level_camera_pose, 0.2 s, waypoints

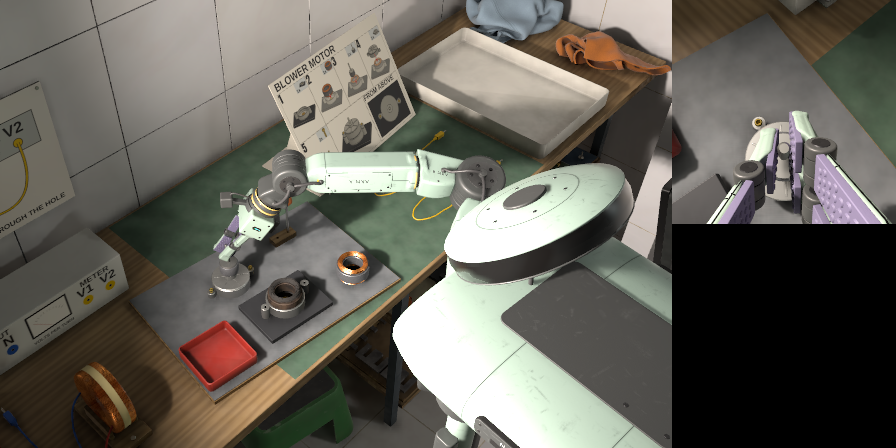R -227 1180 1132, -57 82 -5, -9 -1 100, 7. Base. Camera 2148, 0 70 72, 100 0 0
R443795533443582495491499600007 B500500500

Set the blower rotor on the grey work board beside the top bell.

R443797533443582495490499600000
